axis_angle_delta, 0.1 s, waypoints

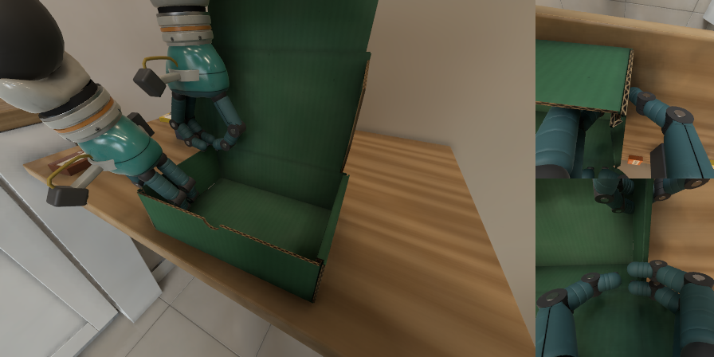R 478 171 85, 4 -3 -100, 23 97 -2, 6, tips 0 -12 129, 12 11 131, -12 11 131. L 407 213 25, 31 -16 -94, 24 97 -9, 8, tips 0 11 146, 12 -14 146, -12 -14 147. Base. Head 12 35. Camera 194 18 240, 80 17 -57, 21 -98 0

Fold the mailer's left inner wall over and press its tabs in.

right position: 0.1 0.0 0.0; rotation: -0.09 0.97 -0.23 0.1; gripper: 0.7; thumb: 0.0 -0.1 0.0; index: 0.0 0.0 0.0; middle: 0.0 0.0 0.0
left position: 0.0 -0.1 -0.3; rotation: 0.23 0.96 -0.14 0.7; gripper: 0.0; thumb: 0.0 -1.3 -0.5; index: 0.0 1.2 -0.4; middle: 0.0 1.3 -0.5
head: -0.2 -0.4
